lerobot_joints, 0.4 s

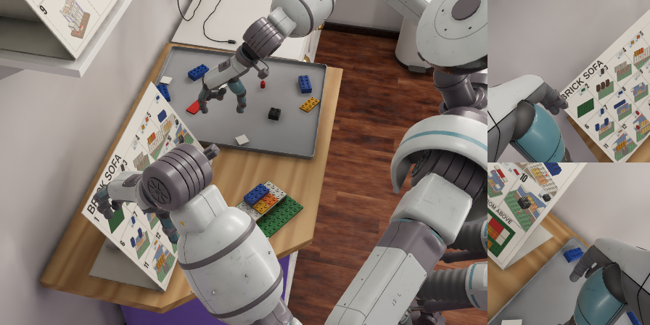R joints 134 32 -98 111 65 -61 58, 731 58 86, -2 0 -100, 87 49 -2, 53, tips 22 7 153, 22 108 155, 9 55 93. L joints 53 75 27 108 79 -100 11, 579 605 302, 0 0 -100, -100 0 0, 119, tips 21 14 152, 30 -130 154, 6 -130 154. Torso joints 292. Base. Camera 107 1064 1183, 32 -58 -75, -87 -49 1
{"right_j1.pos": 133.8, "right_j2.pos": 32.4, "right_j3.pos": -98.3, "right_j4.pos": 110.8, "right_j5.pos": 65.4, "right_j6.pos": -61.5, "right_j7.pos": 57.9, "right_grip.pos": 45, "right_thumb_x.pos": 21.8, "right_thumb_y.pos": 7.5, "right_thumb_z.pos": 152.9, "right_index_x.pos": 21.7, "right_index_y.pos": 108.0, "right_index_z.pos": 154.6, "right_middle_x.pos": 8.9, "right_middle_y.pos": 54.7, "right_middle_z.pos": 92.9, "left_j1.pos": 52.8, "left_j2.pos": 75.2, "left_j3.pos": 26.8, "left_j4.pos": 108.4, "left_j5.pos": 78.6, "left_j6.pos": -100.2, "left_j7.pos": 11.5, "left_grip.pos": 100, "left_thumb_x.pos": 21.4, "left_thumb_y.pos": 13.5, "left_thumb_z.pos": 151.9, "left_index_x.pos": 29.9, "left_index_y.pos": -129.6, "left_index_z.pos": 153.6, "left_middle_x.pos": 5.8, "left_middle_y.pos": -130.1, "left_middle_z.pos": 154.5, "t1.pos": 291.6, "forward.pos": 0.0, "left.pos": 0.0, "turn_left.pos": 0.0}

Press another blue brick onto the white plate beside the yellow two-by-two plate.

{"right_j1.pos": 131.5, "right_j2.pos": 37.2, "right_j3.pos": -97.1, "right_j4.pos": 99.1, "right_j5.pos": 80.6, "right_j6.pos": -51.4, "right_j7.pos": 24.2, "right_grip.pos": 45, "right_thumb_x.pos": 21.7, "right_thumb_y.pos": 7.4, "right_thumb_z.pos": 152.8, "right_index_x.pos": 21.7, "right_index_y.pos": 108.3, "right_index_z.pos": 154.6, "right_middle_x.pos": 8.9, "right_middle_y.pos": 54.7, "right_middle_z.pos": 92.7, "left_j1.pos": 52.8, "left_j2.pos": 75.3, "left_j3.pos": 26.6, "left_j4.pos": 108.3, "left_j5.pos": 78.7, "left_j6.pos": -100.1, "left_j7.pos": 11.5, "left_grip.pos": 100, "left_thumb_x.pos": 21.4, "left_thumb_y.pos": 13.5, "left_thumb_z.pos": 151.9, "left_index_x.pos": 29.9, "left_index_y.pos": -129.6, "left_index_z.pos": 153.6, "left_middle_x.pos": 5.7, "left_middle_y.pos": -130.1, "left_middle_z.pos": 154.5, "t1.pos": 291.7, "forward.pos": 0.0, "left.pos": 0.0, "turn_left.pos": 0.0}
